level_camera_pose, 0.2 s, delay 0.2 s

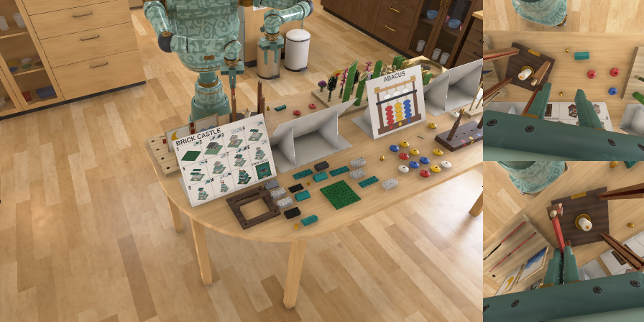R -63 948 1533, 0 100 -1, 100 0 6, 4. L 129 879 1648, 0 100 0, 97 0 23, 40. Base. Camera 1209, -1 69 72, 100 2 0
R484737633500600499600500506004 L532720662500600500597500523040 B500500500

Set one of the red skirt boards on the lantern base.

R484746633500600500600500506019
